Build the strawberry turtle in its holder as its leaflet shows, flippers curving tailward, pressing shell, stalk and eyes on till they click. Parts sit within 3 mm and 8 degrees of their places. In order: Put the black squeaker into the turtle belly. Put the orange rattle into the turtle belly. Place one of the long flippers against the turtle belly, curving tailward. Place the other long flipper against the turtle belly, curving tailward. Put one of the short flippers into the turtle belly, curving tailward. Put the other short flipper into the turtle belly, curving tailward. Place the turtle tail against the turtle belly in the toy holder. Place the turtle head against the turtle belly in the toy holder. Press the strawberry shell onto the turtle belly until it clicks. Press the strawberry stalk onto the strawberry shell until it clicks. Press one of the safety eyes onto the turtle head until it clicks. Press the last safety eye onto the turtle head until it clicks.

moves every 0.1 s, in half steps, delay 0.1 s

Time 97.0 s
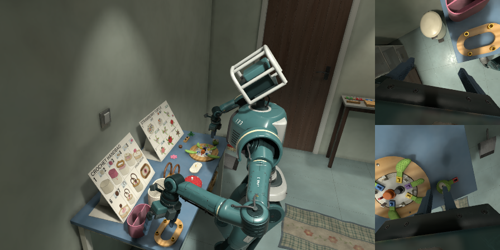C526 R548732669496598520547484587026e616641658 L474706433471595488576530558110e553654399

R509498505503536508500e515508492
R509498505502536510500
R509498505503536511500
R509498505505536510500
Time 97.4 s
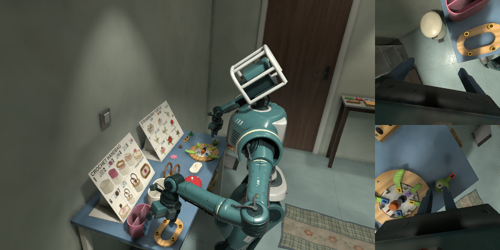C526 R550731671496597523572487568026e619642656 L474706433471595488576530558110e553653399

R507496507503536508500
R507498507502536510500
R509498505502534513500e519514488
R507498504503532511500
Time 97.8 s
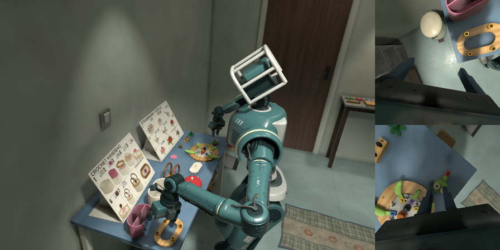C526 R552731672496596527589491546026e621643655 L474706433471595488576530558110e553654399

R507500504502530510500
R506502505502526507500
R506504503502522507500
R504508501502516504500
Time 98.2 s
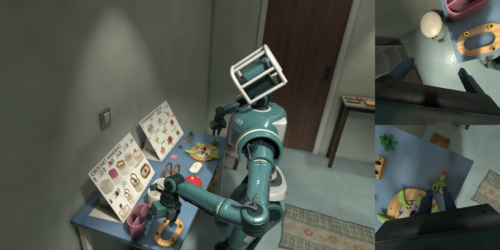C526 R553731673495595529597498525026e624645653 L474706433471595488576530558110e553653399

R501512501
R500514503500502500500
hold
hold
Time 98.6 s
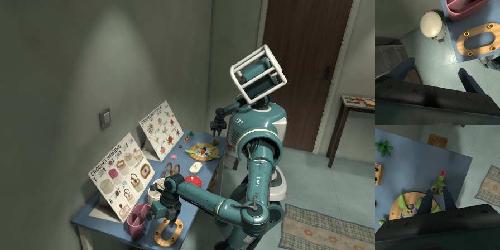C526 R554733674495595530598500517026e624646653 L474706433471595488576530558110e553653399

hold
R500500500500500500540
R500500500500500500540
R501500499500500500540
R501500499500500500533
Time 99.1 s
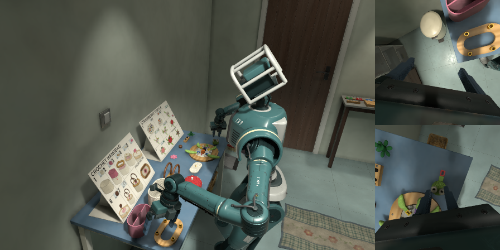C526 R554733674495595530599500517036e623646653 L474706433471595488576530558110e553653399

R500500500
hold
hold
hold
